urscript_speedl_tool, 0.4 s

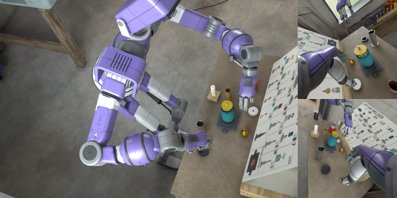R -116 1344 607, 1 100 0, 92 0 40, 58, tips 15 10 124, 24 84 126, 6 83 125, -10 40 66. L 99 1395 832, 0 100 -1, 26 1 97, 70, tips 15 -4 125, 24 -89 126, 6 -89 126, -10 -40 65. Base. Camera 1527, -20 82 53, 97 23 0

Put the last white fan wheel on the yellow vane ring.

speedl(in_tool([0.000, 0.000, 0.000, 0.00, 0.00, 0.00]), a=5) # right
rq_move(100) # right
set_thumb([0.000, 0.000, 0.000]) # right
set_index([0.000, 0.000, 0.000]) # right
set_middle([0.000, 0.000, 0.000]) # right
set_ring([0.000, 0.000, 0.000]) # right
speedl(in_tool([-0.062, 0.039, 0.178, 0.04, -0.02, 0.57]), a=5) # left
rq_move(68) # left
set_thumb([0.000, 0.000, 0.000]) # left
set_index([0.000, 0.000, 0.000]) # left
set_middle([0.000, 0.000, 0.000]) # left
set_ring([0.000, 0.000, 0.003]) # left
set_base([0.000, 0.000, 0.000])
